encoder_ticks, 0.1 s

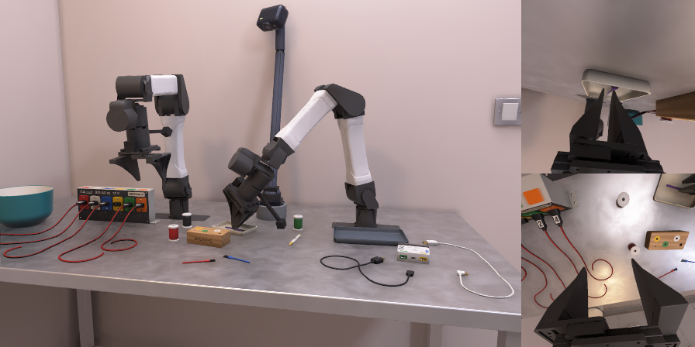R joints 2 2 93 90 88 3, 273 -285 168, -8 3 -100, 2 100 3, 75. L joints 62 11 124 12 58 -39, 179 -69 17, -26 -65 -71, 93 -36 0, 14. Camera 1305 247 342, -97 -21 -15, -21 98 0
2069,2065,3110,3068,3049,2080,75,2756,2173,3464,2184,2706,1599,14

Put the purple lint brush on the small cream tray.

2069,2065,3110,3068,3049,2080,75,2749,2148,3454,2231,2700,1595,48
